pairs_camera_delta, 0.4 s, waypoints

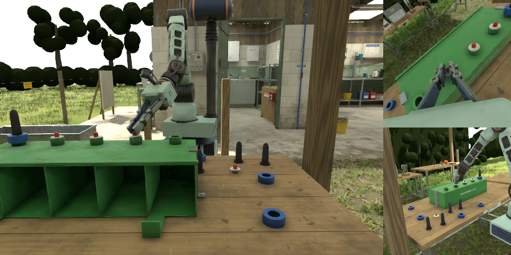R -168 -3 759, -39 71 -58, -84 -1 55, 12. Base. Camera 350, -1 -98 -21

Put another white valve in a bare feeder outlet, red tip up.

position x=+4 y=+15 z=+1 rotation rx=+4.9 ry=-0.9 rz=+5.2 grip=-5
